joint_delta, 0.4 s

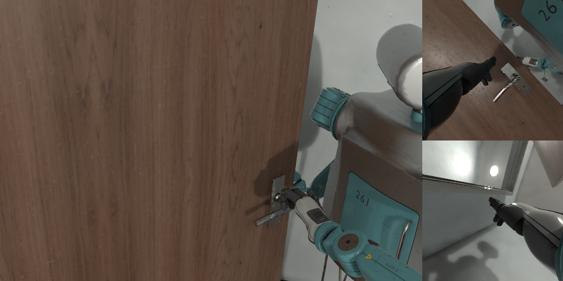R joints -57 12 7 121 -112 -98 88, 71 -510 992, -12 -99 6, 48 -1 88, 0, tips 64 96 80, 23 80 105, 5 84 111. L joints 89 32 -104 127 14 -2 60, 290 -102 1051, -6 -67 -74, 6 74 -67, 0, tips 64 -96 79, 23 -81 105, 5 -84 111. Torso joints 325. Camera 1011 614 1790, -50 -73 -47, -84 55 4

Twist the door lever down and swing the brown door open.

R500500500501500500500500t500500500i500500500m500500500 L516542485525502521497500t500500501i500499500m500500500
